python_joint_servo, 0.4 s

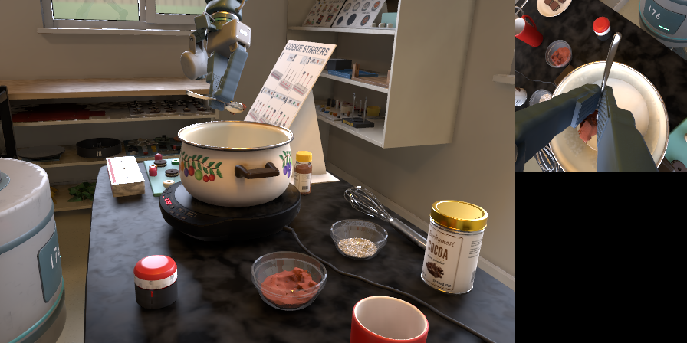R joints -26 28 102 -23 76 10, 470 110 252, -18 -51 -84, -49 79 -37, 3. Torso joints 146. Base. Camera 284 -710 397, 29 90 -32, 95 -30 2
arm.servo_j([-0.453, 0.483, 1.783, -0.397, 1.325, 0.169])
arm.gripper.move(0.003)
torso.move(0.146)
base.move(0.000, 0.000, 0.000)

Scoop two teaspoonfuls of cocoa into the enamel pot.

arm.servo_j([-0.552, 0.599, 1.714, -0.579, 1.514, 0.205])
arm.gripper.move(0.000)
base.move(0.000, 0.000, 0.001)
